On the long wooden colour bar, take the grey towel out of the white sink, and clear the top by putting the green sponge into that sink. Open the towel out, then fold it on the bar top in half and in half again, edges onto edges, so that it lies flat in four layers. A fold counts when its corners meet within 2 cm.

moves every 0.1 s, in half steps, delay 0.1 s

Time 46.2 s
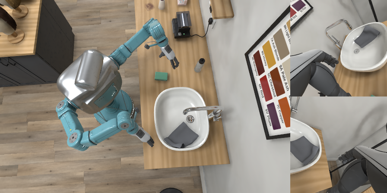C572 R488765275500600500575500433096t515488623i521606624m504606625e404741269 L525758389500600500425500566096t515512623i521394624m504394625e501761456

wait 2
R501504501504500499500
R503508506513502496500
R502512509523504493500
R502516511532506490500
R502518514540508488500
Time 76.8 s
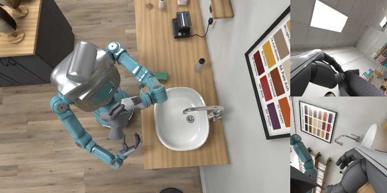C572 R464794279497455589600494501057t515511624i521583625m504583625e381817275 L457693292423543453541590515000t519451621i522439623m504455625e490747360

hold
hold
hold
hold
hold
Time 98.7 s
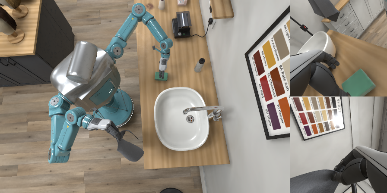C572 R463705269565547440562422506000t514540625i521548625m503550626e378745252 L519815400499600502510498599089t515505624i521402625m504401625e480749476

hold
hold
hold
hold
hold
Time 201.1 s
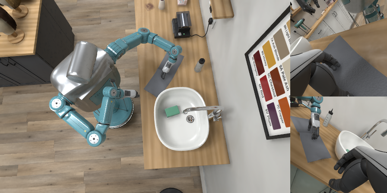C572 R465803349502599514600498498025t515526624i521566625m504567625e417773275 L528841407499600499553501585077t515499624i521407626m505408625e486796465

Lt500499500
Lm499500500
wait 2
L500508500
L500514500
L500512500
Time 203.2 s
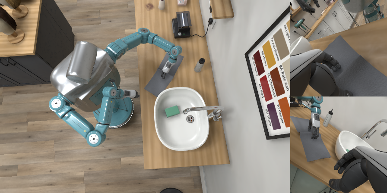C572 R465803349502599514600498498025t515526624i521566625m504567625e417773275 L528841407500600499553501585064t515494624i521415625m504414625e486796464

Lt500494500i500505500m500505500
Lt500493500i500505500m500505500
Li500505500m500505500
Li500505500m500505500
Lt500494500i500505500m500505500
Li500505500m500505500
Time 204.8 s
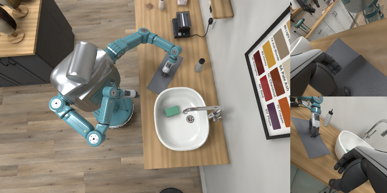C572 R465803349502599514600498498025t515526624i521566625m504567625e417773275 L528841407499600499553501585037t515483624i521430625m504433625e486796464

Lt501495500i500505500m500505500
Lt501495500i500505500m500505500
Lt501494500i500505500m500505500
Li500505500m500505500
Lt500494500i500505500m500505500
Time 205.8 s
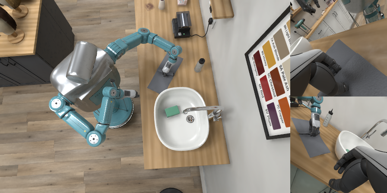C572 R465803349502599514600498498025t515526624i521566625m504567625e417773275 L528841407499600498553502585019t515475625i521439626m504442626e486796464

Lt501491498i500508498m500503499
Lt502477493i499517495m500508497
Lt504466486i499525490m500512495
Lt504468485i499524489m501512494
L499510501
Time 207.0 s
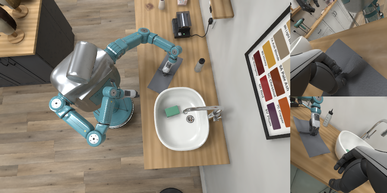C572 R465803349502599514600498498025t515526624i521566625m504567625e417773275 L528841407500600499553501585001t516464622i520448624m506448624e486796464

Lt504467484m499512494
hold
Li498522489m500512494
Lt504466484m502512494
Lt504465483i498523488
Lm500513493
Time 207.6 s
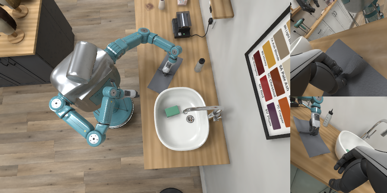C572 R465803349502599514600498498025t515526624i521566625m504567625e417773275 L528841407500600499553501585000t517464623i521449624m505449625e486796464

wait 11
L499512501
hold
hold
hold
L497494500
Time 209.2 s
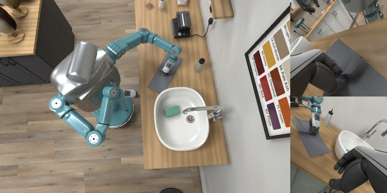C572 R465803349502599514600498498025t515526624i521566625m504567625e417773275 L528841407500600499553501585000t516464623i521449625m505449625e486795464

L496474498499500501500
L497448497497500503500t504464482i498524487
L496430496m500513493
L499436496499500501500e510472505
L500452497i498525487m501514493e508476503
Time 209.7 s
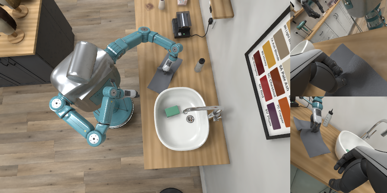C572 R465803349502599514600498498025t515526624i521566625m504567625e417773275 L527831407498600498553502585000t516464623i521449625m504449625e487793465

L499474499t504463482e504488502
Lt504463481
Lt504462481i498526487
L500500500i497526486m502514492
hold
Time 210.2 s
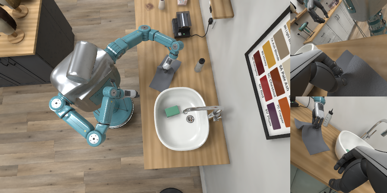C572 R465803349502599514600498498025t515526624i521566625m504567625e417773275 L527824406498600498553503585000t517464624i521449626m504450625e488789466

Lt504461480i497526486
Lm502514492
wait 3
L500482500
L501464501
L501442501
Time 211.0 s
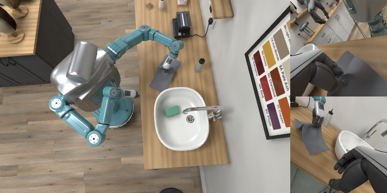C572 R465803349502599514600498498025t515526624i521566625m504567625e417773275 L527823406498600498553503585000t517465624i521450626m504451626e488789466

L501428501
L501418501
L501414501
L501412501
L506416500
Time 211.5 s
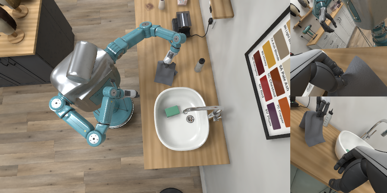C572 R465803349502599514600498498025t515526624i521566625m504567625e417773275 L528804407498600498553503585000t517465624i521450626m504451626e492780466

L514428498499496501500
L520442495499490501500
L519464497500478500500
L516482497500470500500
L514492498500466500500
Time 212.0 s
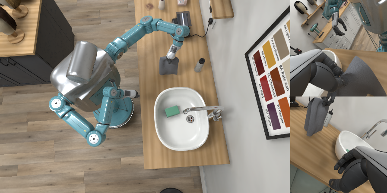C572 R465803349502599514600498498025t515526624i521566625m504567625e417772275 L531786406498600497543503590000t517465624i521450626m504451626e495766466

L514494498499464499500
L513494496499464499500
L516496497500464500500
L517498495501464499500e496508504
L517498495501466499500
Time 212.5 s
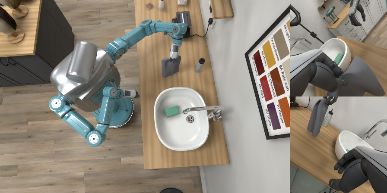C572 R465803349502599514600498498025t515526624i521566625m504567625e417773275 L536785405499600497511503599000t517465624i521450626m504451626e494774465

L517498495500466500500
L520498495499464499500
L520500495499464499500m501514492
L520500495500466500500
L519500494500466500500
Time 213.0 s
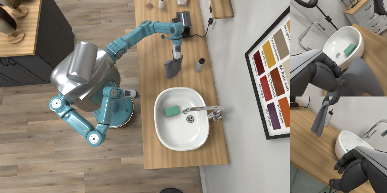C572 R465803349502599514600498498025t515526624i521566625m504567625e417773275 L540784404501600497482503598000t517465624i521450626m504451625e493777466

L519500494500464500500
L519500497500464500500
L520500495499466499500
L519500494499468499500
L517500495500470500500
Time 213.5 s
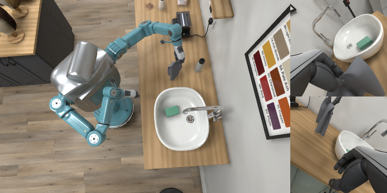C572 R465803349502599514600498498025t515526624i521566625m504567625e417773275 L546785403501600497449503586000t517465624i521450626m505451626e492777466

L513500496501476499500
L509500498501484499500
L504500499500492500500
hold
hold
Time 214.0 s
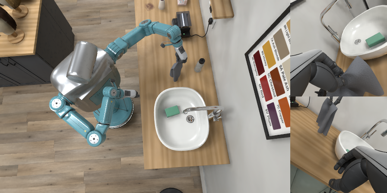C572 R465803349502599514600498498025t515526624i521566625m504567625e417773275 L549784402502600498436503576000t517465624i521450626m505451626e493776466

hold
hold
hold
hold
hold
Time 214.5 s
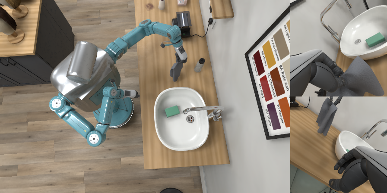C572 R465803349502599514600498498025t515526624i521566625m504567625e417773275 L549785402502600498436503577000t517465624i521450626m505451626e493776466

hold
hold
hold
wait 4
L499514511499500499500
L499530523497500497500
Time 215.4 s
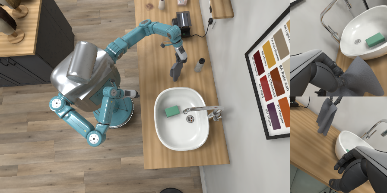C572 R465803349502599514600498498025t515526624i521566625m504567625e417773275 L549785402502600498436503577000t517465624i521450626m505451626e493776466

L497542532493500495500
L489546539493500495500
L478546544492500494500e452582500
L466544549492500491500e439582501
L460542554491498490500
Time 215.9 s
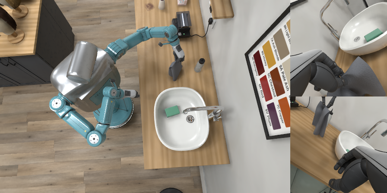C572 R465803349502599514600498498025t515526624i521566625m504567625e417773275 L546795411506599492436510576000t517465624i521450626m505451626e485795466

L456540556489498491500
L454542554488500489500
L453544555487500488500
L451548557485500489500
L451550557485500489500
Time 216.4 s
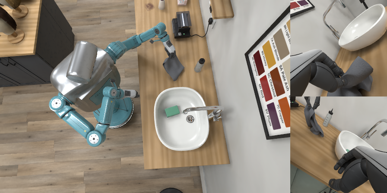C572 R465803349502599514600498498025t515526624i521566625m504567625e417773275 L536805423516597482437524574000t517465624i521450626m505451626e464815463

L451550557485500486500
L453550558485500486500
L456548553485502489500
L460544549485502489500
L465542545488500489500
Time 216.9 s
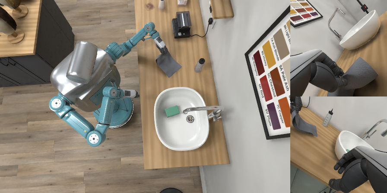C572 R465803349502599514600498498025t515526624i521566625m504567625e417773275 L524818438528591468441542569000t517465624i521450626m505451626e444827455

L465540542488500489500
L464540540488500489500
L465542542488500489500
L465542542489500491500
L467542541489500491500
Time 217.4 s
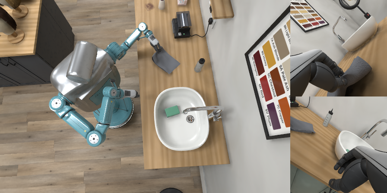C572 R465803349502599514600498498025t515526624i521566625m504567625e417773275 L513830450538581456448558562000t517465624i521450626m505451626e434830449

L471536537491500492500
L477528528492500494500
L486516515495500497500
hold
hold
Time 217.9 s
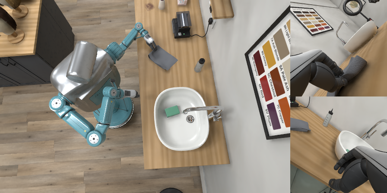C572 R465803349502599514600498498025t515526624i521566625m504567625e417773275 L507838458543575449452567557000t517465624i521450626m505451625e431830448

hold
L500500503508500506500t503465483i497522489m500511494
L497502505516500512500t500483493i499505496m500497498
L496500504522500518500t498506499i500485500m498484500
L499496501523500520500t498514500i500478501m498481500e495490515
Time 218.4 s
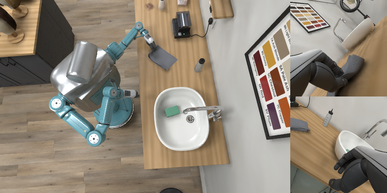C572 R465803349502599514600498498025t515526624i521566625m504567625e417773275 L506839459538581455448559562001t517464624i521448626m507448625e430829450

L500496500523500520500t498519501i500477500m498482500
L499498501522500518500t499513501i500487500m499488500
L497498503520500517500t500504500i500497499m499494500
L497498503517500517500m500498500
L499498501515500514500t500499500
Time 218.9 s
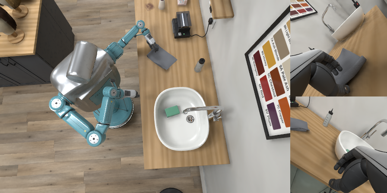C572 R465803349502599514600498498025t515526624i521566625m504567625e417773275 L505838460523593473440536572039t515480624i521426625m504427625e429826455

L497498503513500512500
L497498503511500509500
L497500503509500508500e491486516
L498500504508500506500e488482519
L500500503507500505500
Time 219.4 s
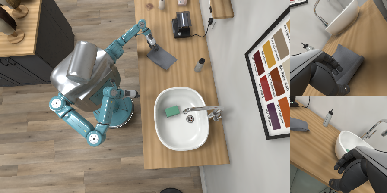C572 R465803349502599514600498498025t515526624i521566625m504567625e417773275 L504838462514598484437521575038t515480624i521427625m504427625e428823459

L500500500e494490511
L500500500501500501500
hold
hold
L501484499501498501500t500503500i500497500m500497500
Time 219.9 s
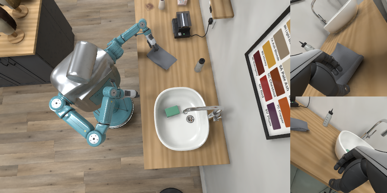C572 R465803349502599514600498498025t515526624i521566625m504567625e417773275 L504838462512598486437518575038t515480624i521427625m504427625e426820462

L503466495504496504500t500509500i500491500m500491500
L512452489507496505500t500514500i500486500m500486500
L522452483508496506500t500517500i500484500m500484500
L541468471507496507500t500518500i500484500m500483500
L556488461507496507500t500515500i500487500m500486500
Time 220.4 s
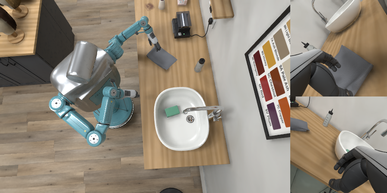C572 R465803349502599514600498498025t515526624i521566625m504567625e417773275 L507828459508599492434511574071t515496625i521410625m504410625e429817466

L563498457505496506500i500492500
L563500457505496506500
L563500457507496505500
L563502457507496505500
L558504459507496505500
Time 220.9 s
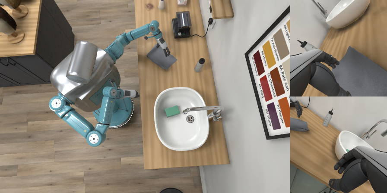C572 R465803349502599514600498498025t515526624i521566625m504567625e417773275 L524828448502600498431503572094t515508624i522399625m504399625e445814470

L549508465505496503500
L535514474
L525520483500498500500
L516526488
L512528489
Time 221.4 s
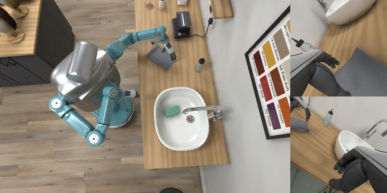C572 R465803349502599514600498498025t515526624i521566625m504567625e417773275 L534832441499600501429498570094t515508624i521399625m504399625e456812469

L509528492
L507526493
L504518496
hold
hold
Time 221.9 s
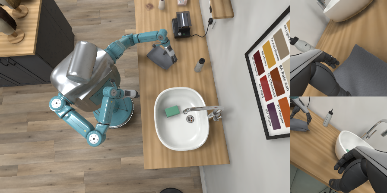C572 R465803349502599514600498498025t515526624i521566625m504567625e417773275 L536838439499600501429499570094t515508624i522399625m504399625e456814468

hold
L497506503
L496512504
L496514504e493510493
L497512503
hold
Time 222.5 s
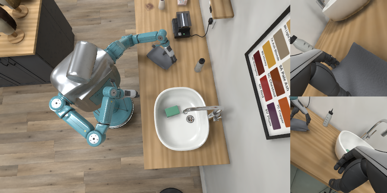C572 R465803349502599514600498498025t515526624i521566625m504567625e417773275 L535840440499600501429499570094t515508624i522399625m504399625e455815467

hold
L497502503
L494502505
L492502509m500501500
L492502509
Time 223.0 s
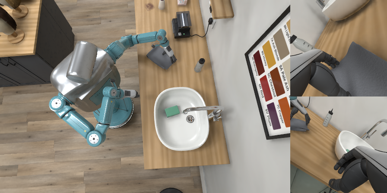C572 R465803349502599514600498498025t515526624i521566625m504567625e417773275 L534840440499600501429499570094t515508624i521399625m504398625e454816467

L493502507
L494502505i499500500
L496502504
hold
Lm500502501
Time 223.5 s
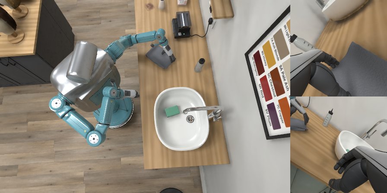C572 R465803349502599514600498498025t515526624i521566625m504567625e417773275 L533840442499600501429499570094t515508624i521399625m504398625e452816467

Lt500499500
L500500500t500498500i500504500m500504500
L501490499501494501500t500492500i500509500m500509500
L504480496500488500500t500488500i500512500m500512500
L507466493500480500500t500489500i501511500m500512500
L509460489500474500500t500490500i501512500m500512500
L511466488501470499500t500489500i500512500m500512500
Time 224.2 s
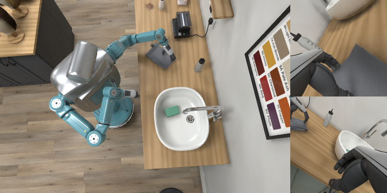C572 R465803349502599514600498498025t515526624i521566625m504567625e417773275 L533836441499600501423499564070t515496625i521411625m504410625e453815467

L508480488500468497500t500489500i500512500m500512500
L505488488499466499500t500490500i500505500m500507500
L503494489499464499500t500492500i500505500m500505500
L506498489500464500500t500497500m500504500
L505500488500464500500t500501500i500501500m500501500
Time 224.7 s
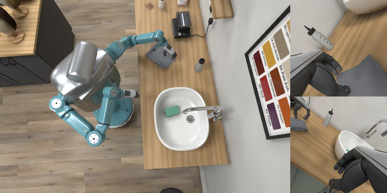C572 R465803349502599514600498498025t515526624i521566625m504567625e417773275 L535831438500600501407499537041t515481625i521425626m504425625e454817466

L505498488501466499500t501487497i500510498m500505499
L505498488500466497500t500498500i500501500m500501500
L504500486499464499500t500491498i500506499m500504499
L504500486500464500500t499505501i500496501m500499501
L505500488500466500500m500498500
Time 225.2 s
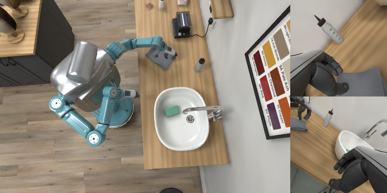C572 R465803349502599514600498498025t515526624i521566625m504567625e417773275 L537831435500600501400500505029t516474624i521431625m504430625e456819462

L505500488500466500500
L505500488500464500500t500502500m500499500
L505500488500464497500
L505500488500466497500
L503502489500466500500
